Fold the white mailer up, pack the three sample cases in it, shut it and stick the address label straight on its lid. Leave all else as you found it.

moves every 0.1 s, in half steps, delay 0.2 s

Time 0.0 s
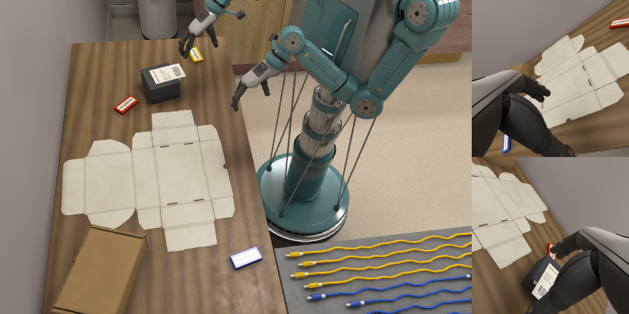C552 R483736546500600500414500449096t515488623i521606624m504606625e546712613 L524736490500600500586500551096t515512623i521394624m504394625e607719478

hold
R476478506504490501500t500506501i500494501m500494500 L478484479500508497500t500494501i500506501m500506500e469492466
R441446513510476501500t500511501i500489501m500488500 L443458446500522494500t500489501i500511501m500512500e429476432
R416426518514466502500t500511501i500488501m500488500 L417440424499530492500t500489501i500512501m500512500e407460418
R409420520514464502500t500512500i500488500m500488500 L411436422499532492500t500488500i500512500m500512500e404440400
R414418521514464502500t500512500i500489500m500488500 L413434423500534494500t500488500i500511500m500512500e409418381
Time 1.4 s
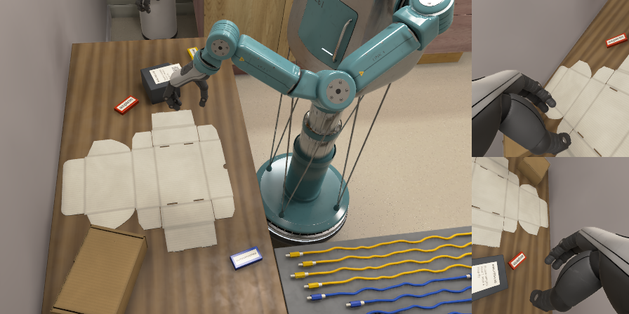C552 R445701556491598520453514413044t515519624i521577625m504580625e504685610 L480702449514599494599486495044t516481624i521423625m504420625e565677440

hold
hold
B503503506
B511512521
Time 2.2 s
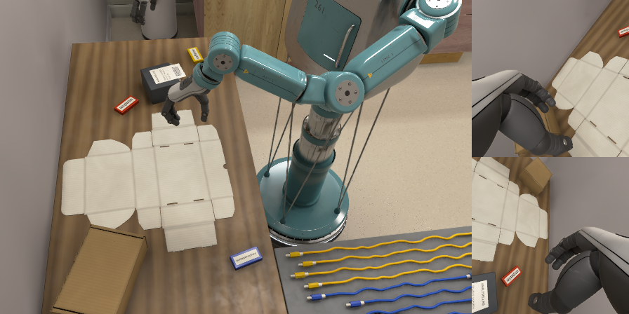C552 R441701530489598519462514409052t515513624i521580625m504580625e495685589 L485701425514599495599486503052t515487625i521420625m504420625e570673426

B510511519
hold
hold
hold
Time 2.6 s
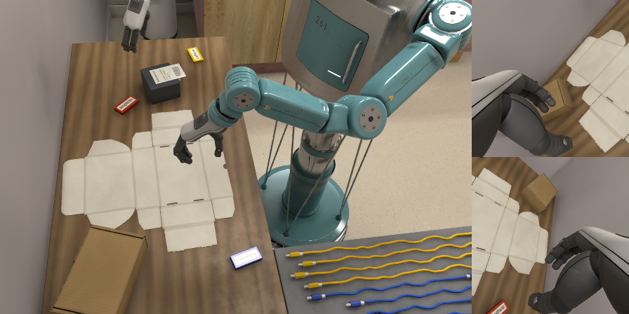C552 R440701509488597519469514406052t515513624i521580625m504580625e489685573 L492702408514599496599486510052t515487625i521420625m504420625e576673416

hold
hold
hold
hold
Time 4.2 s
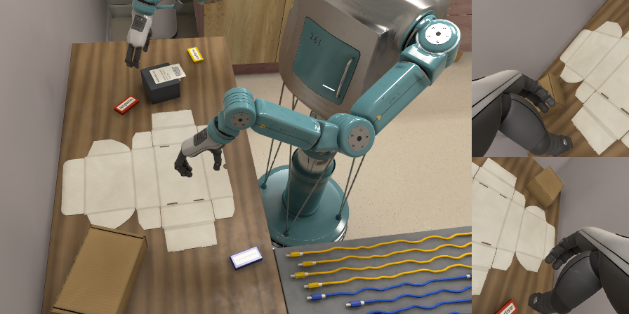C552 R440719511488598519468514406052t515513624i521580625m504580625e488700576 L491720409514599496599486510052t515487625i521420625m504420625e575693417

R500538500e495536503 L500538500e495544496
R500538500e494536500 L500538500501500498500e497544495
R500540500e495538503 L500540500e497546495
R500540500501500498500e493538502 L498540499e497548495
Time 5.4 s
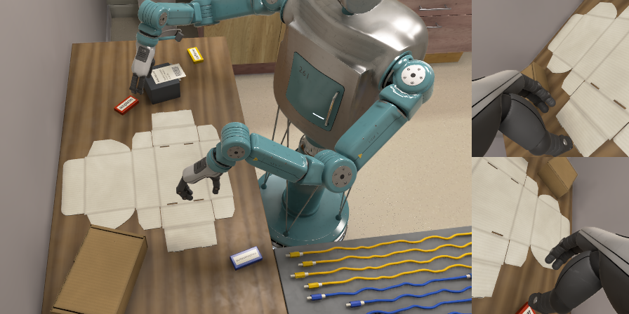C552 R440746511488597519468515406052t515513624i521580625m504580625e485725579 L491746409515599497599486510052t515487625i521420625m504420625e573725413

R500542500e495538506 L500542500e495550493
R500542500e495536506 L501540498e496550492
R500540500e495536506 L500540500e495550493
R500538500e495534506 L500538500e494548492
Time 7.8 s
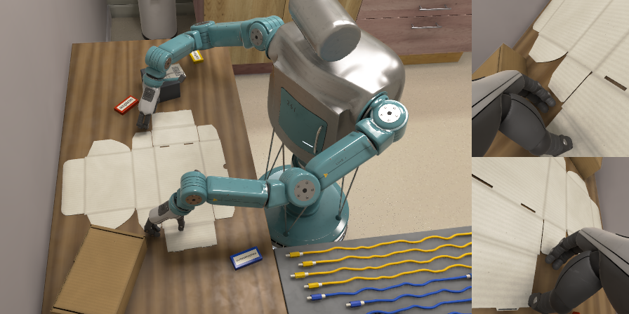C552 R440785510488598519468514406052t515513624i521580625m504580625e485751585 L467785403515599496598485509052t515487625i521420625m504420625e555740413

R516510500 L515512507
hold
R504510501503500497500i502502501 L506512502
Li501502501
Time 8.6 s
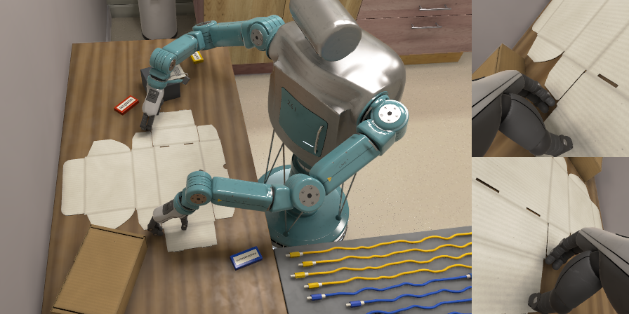C552 R443786510487598517468512406052t515513624i520579625m504580625e487752586 L469786404513599496599488510053t515487625i521418626m504420625e558743410

B475521493
Li501505500 B466528492
B459534490
Ri502499500 B455537489
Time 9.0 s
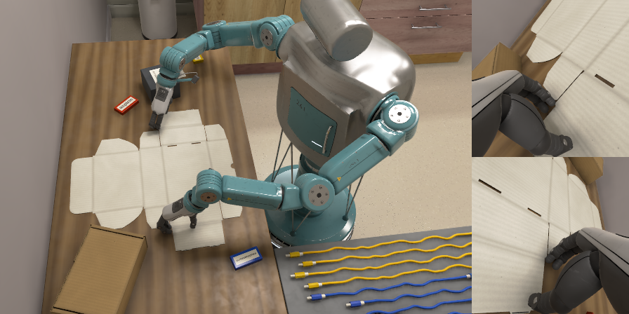C552 R453785512487598517466512407053t515513624i521582626m504580625e496752588 L478786406513599496599488508053t515487625i521418626m504420625e565743411

Li501504500 B454538489
B456536489
R503512503i502498500 B460533490
B466528491
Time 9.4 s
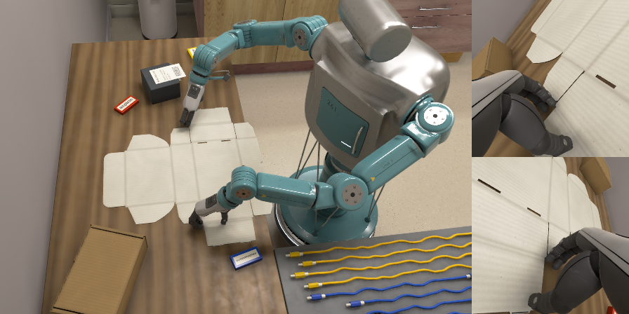C552 R480785517488598517463512408053t515513624i521582626m504580625e523752591 L501786411513599496599488505052t515487625i522420626m504420625e587743412

B474521493
Ri502498500 Li500502500 B484513496
Ri501498500 B494505499
Li499501500
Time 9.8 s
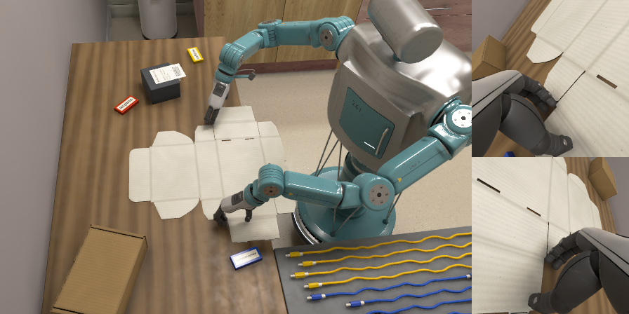C552 R498785520488598518461512409053t515513624i522581625m504580625e546752593 L517786414513599495599487502051t515487625i522421626m504420625e604743413

hold
Li499499500
Ri500501500 Li499498500
Ri499501500 Li499497500
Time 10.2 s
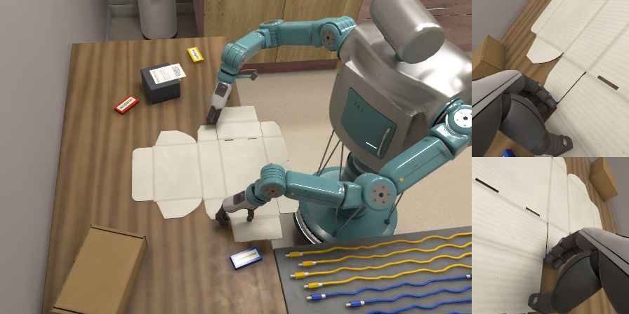C552 R499786520489598518461512409052t515513624i522579625m504580625e548752593 L517786414513599495599487502051t515487625i521423625m504420625e606743413

Li499496500
hold
Ri499501501 Li500496500
Ri499502501 Li500496501
Li500496501
R496490499500500500500 L497488503502502501500t500495500i500504501m500504501
R491468498497500500500 L496462507504506501500
R485454496493502502500 L502452523510516503500t500495500m500505501
R481462494486502504500 L516468543518530507500t500495500i500506500m500506500
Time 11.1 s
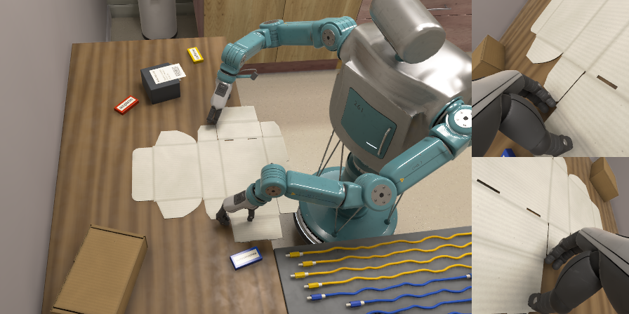C552 R499784520489598517462512408052t515513624i521581626m504580625e547751593 L517784414512599496599488501048t515485625i521422626m504422625e606742412

R475476492479504506500i500499499 L524490555525540508500t500495500i500506500m500506500
R472486490479504506500 L526496559526544509500t500495500i500506500m500506500
R471488491479504506500 L524496562528544510500t500495500i500507500m500506500
R472490490479502506500 L523498559528544510500t500495500i500507500m500506500
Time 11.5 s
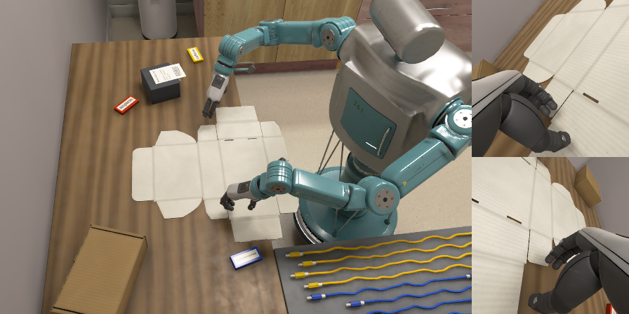C552 R495777518486599508460502408052t515513624i521581626m504580625e547751594 L520778422508599506598493480037t515480625i521428626m504428626e608745410

R472492490479502506500 L522500561528544510500t500494499i500507499m500506499
R471492488479504506500 L524500562528542510500t500494499i500507499m500506499
R471492488476504506500 L524498562526542509500t499495500i500506500m500506500
R469492490476504506500 L522498561526544509500t499496500m500505500
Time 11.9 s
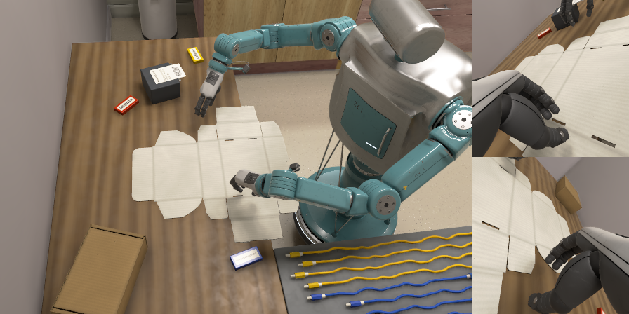C552 R488775516482598492458486410052t515513624i521580625m504580625e549754593 L525777436505597524586508449024t516474625i521436626m504435626e610750412

R469494490479504506500 L522500558528544510500t500496500i500504500m500505500e483490517
R469496490479502506500 L522500555528544510500t500495500i500506500m500505500e480480514
R472498490478502507500 L521502547524534512500t500495500i500506500m500505500e488490508
R472500492478504507500 L522506539520520517500t500495500i500506500m500505500e513520498
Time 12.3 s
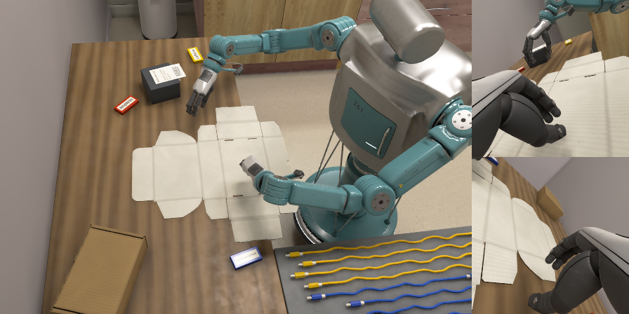C552 R481773512477594475457467416052t515513624i521580625m504580625e551760589 L531776452509590543561529426011t515468624i521443626m504442625e607750417

R475502492478502507500 L525510532517500523500t500495500m500505500e548556483
R475502492478502510500 L531512529514480527500t500495500
R474504494478502510500 L536514525512468529500t500495500
R474506494477502509500 L539518522513464532500i500502499
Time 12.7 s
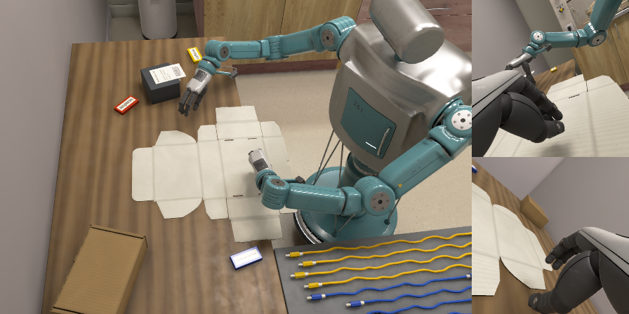C552 R475772510471587460458451424052t515513624i521580625m504580625e553765585 L535778460501584554548547426000t515462625i521449626m504448626e617760414

R472508492475502511500 L537520521511462533500t501487495i499509496m500505498
R471510491475502511500 L537518521513462534500t502481492i499513494m500507497
R471510491475502511500 L536516520513462534500t502487495i499509496m500504498
R474512491477502512500 L533518517513462534500t501496499i500504499m500500499
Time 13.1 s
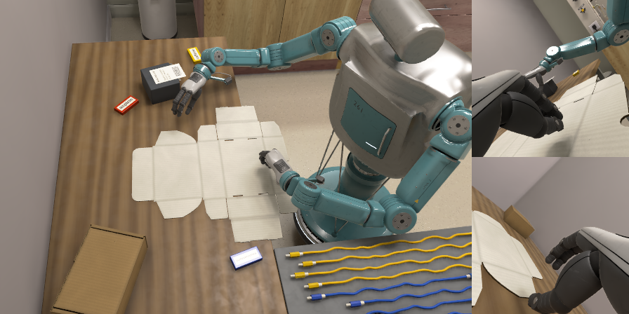C552 R469773508465578448461437433052t515513624i521580625m504580625e555770581 L541781465470577556553562442000t515459625i521450625m504450625e635774415

R475512492478502510500 L528520516509466529500t501499499i500502499m500499500
R503498497501500498500 L500500497500500500500t500499499i500502499
hold
R507496501
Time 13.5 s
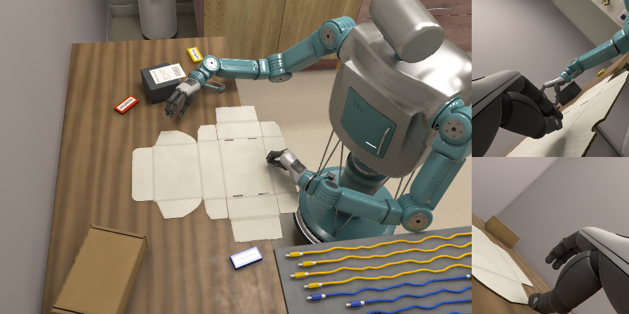C552 R463775506459564435465423446052t515513624i521580625m504580625e556774572 L545783468446566553550575457000t515459624i522449626m504451625e651784422

hold
hold
L501500498
Le500506516
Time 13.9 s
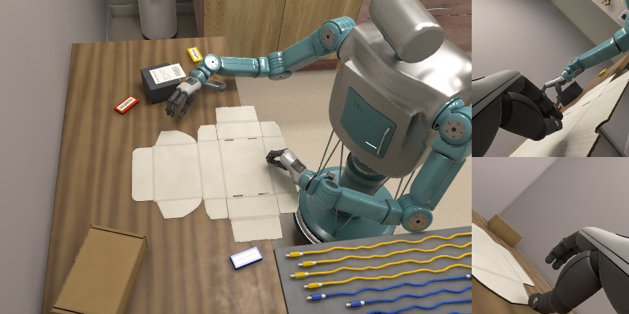C552 R465774507461568438464427443052t515513624i521580625m504580625e556774574 L545782468445565552549576457000t514459624i521449625m504450625e651784422

Le499512536
L500502497500500500500t501498499
hold
hold
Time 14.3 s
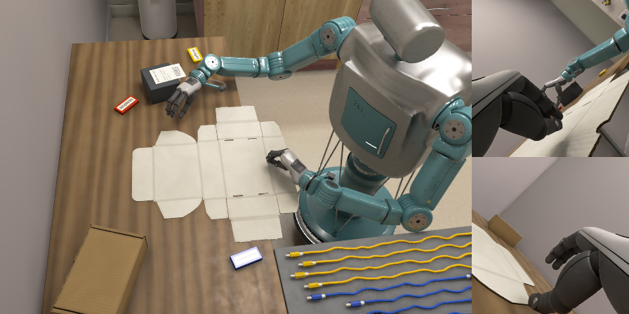C552 R465774507461568438464427442052t515513624i521580625m504580625e556774574 L545782467445565552549576457000t514459624i521449625m504450625e651784422

L501500498
hold
L498502499
L485500505
L471496515i500503499e470492498
L462494520e464486490
L468496520e466488497
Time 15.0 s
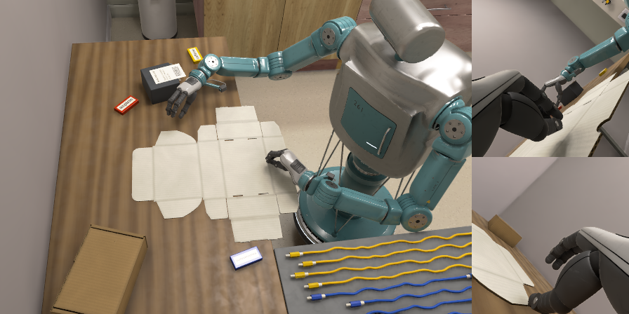C552 R465774506461568438464427442052t515513624i521580625m504580625e556774574 L544782468445565552549576457000t515459623i521449625m504451625e650784423

L480498512t501497500i499503499e480494502
hold
hold
hold
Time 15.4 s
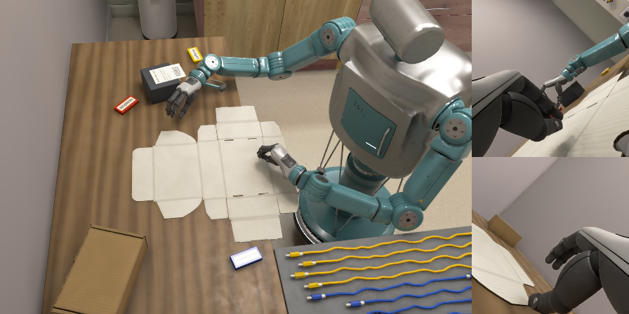C552 R465774506461568438464427442052t515513624i521580625m504580625e556774574 L538781472445565552549576457000t515459624i522450625m504451625e643781422

hold
R500502497 L501500496i500503499 B499499500
R499502492 L501500490 B498497500
R500500487 L500500487 B496495500
R500500482 L499502483 B495493500
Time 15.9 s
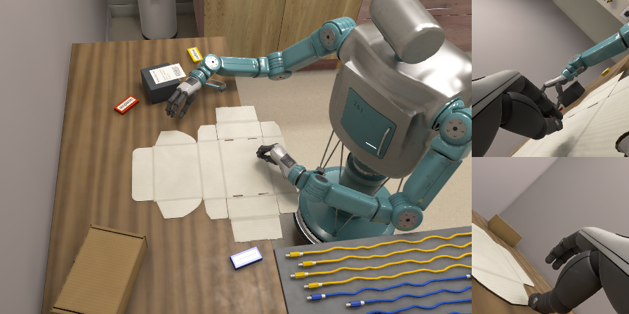C552 R465774506461568438464427442052t515513624i521580625m504580625e555774574 L538781471445565552549576457000t515459624i521449625m504451625e643781422

R501500477 L500500479 B493491500
R501500474 L501500474 B492490500
R499500473 L499500473 B492489500
R499500470 L499502470 B492489500
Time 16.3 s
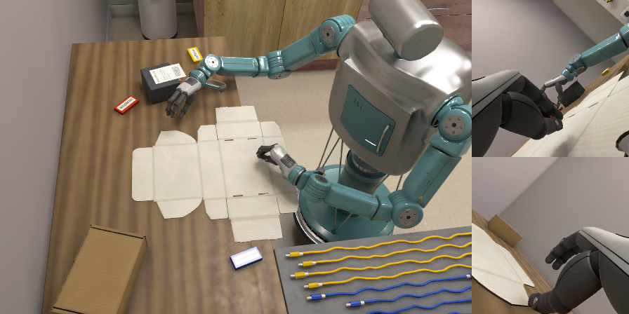C552 R465774506461568438464427442052t515513624i521580625m504580625e555774577 L538781471445565552549576457000t515459624i522449625m504450625e643781425

R499502470 L499502470i499502499 B492489500
R501500472 L501500472 B491489500
R501500472 L501500472 B492489500
R501500474 L501500474t500498499i500503499 B493490500
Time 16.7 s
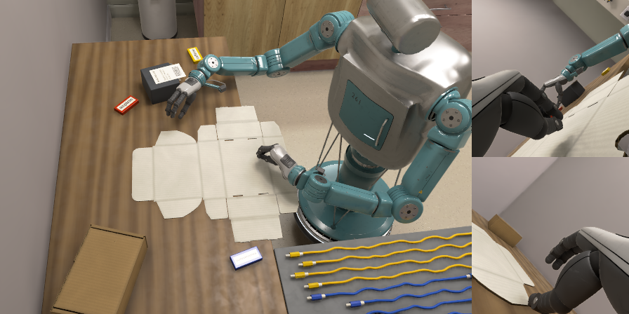C552 R465774506461568438464427442052t515513624i521580625m504580625e554774579 L538781471445565552549576457000t515459624i522449625m504450625e644780428

R500502479 L498500477 B494491500
R500500482 L500500482 B494493500
R500500487 L500500487 B496495500
R501500493 L499502492 B498497500
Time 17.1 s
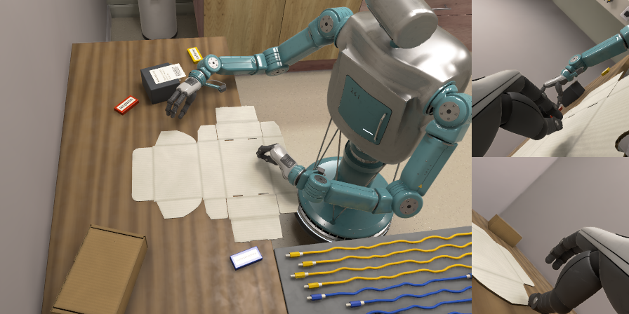C552 R465774506461568438464427442052t515513624i521580625m504580625e552775582 L537781471445565552549576457000t515459624i521449625m504450625e644779432

L498502496
L500500500
Lt501497499
hold
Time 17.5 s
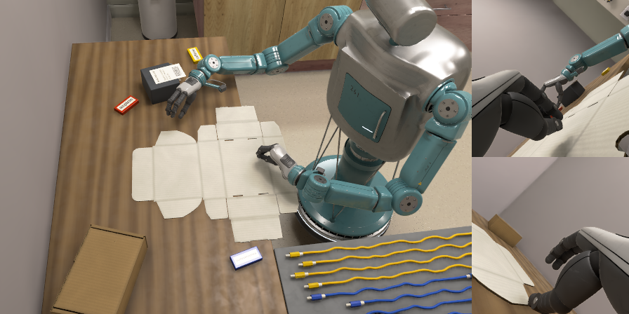C552 R465774507461568438464427442052t515513624i521580625m504580625e552775583 L537781471445565552549576457000t514459624i521449625m504451625e644779434

hold
R492504501492500504500 L539514494505486510500
R483510499485502508500 L573526491510474519500
R485510493489502507500 L563528493505480515500
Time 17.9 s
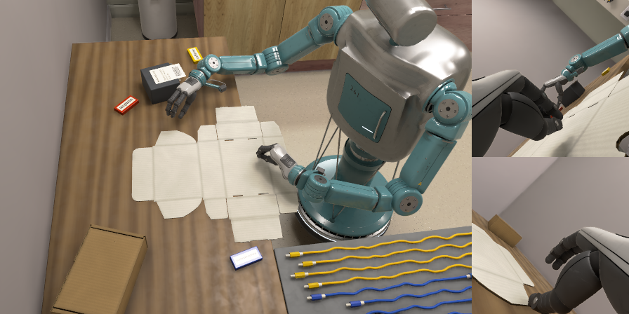C552 R464774506460567438464426443052t515513624i521580625m504580625e552775583 L538781471444564552549576458000t515459624i521449625m504450625e644779434

R487512491 L529524496
R489516491 L507524498502500501500
R495516488500498500500 L503522500
R496514486 L502520501
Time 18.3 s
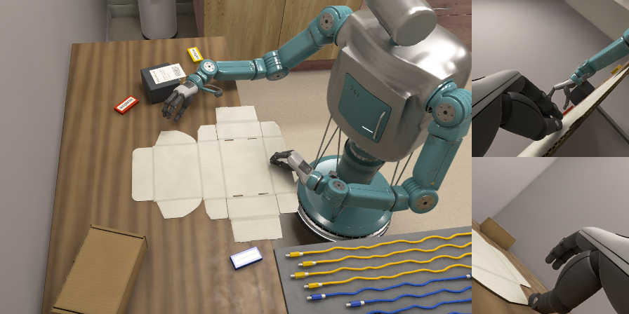C552 R461777505458562434467421448052t515513624i521580625m504580625e552776576 L549787470433557547547582467000t515458623i522449625m504450625e661786441

R495514485 L500516500
R497508476 L500512500
R500502469 L500508500i500502499
R503502463
